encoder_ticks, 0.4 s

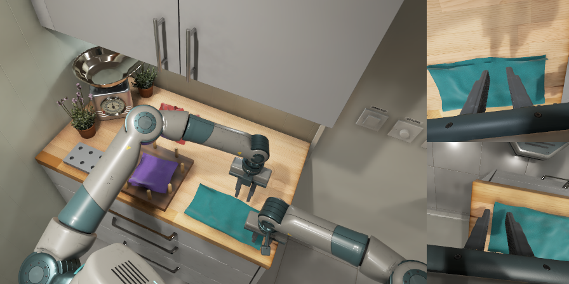R joints 116 47 -112 135 -84 77 -98, 458 -215 53, 9 -1 -100, -3 100 -1, 30. L joints 114 -1 -113 80 -57 75 72, 580 -104 74, -8 0 -100, 3 -100 0, 33. Torso joints 651. Base. Camera 17 -169 1092, 57 20 -79, 41 -91 6
3369,2586,778,3579,1092,2919,933,30,3341,2034,762,2955,1403,2896,2869,33,651,0,0,2048

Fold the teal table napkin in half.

3366,2519,786,3571,1097,2899,989,30,3346,2033,755,2956,1410,2890,2865,33,651,0,-28,2048
